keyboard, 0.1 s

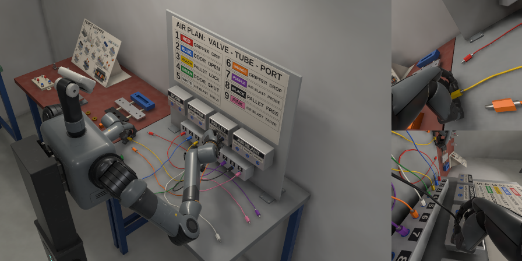R 105 1271 1472, 63 53 57, -56 -20 81, 0, tips 19 37 105, 25 56 107, 6 43 70, -13 40 63. L -349 1487 1731, 2 100 0, -42 1 -91, 8, tips 17 -29 107, 25 -63 108, 6 -44 75, -13 -40 67. Base. Camera 1485, 0 63 77, 100 0 0

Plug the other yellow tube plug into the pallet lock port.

R> a3 r3 s3 z9 thumb 0 -2 0 index 0 1 0 L> w1 x3 index 0 2 0
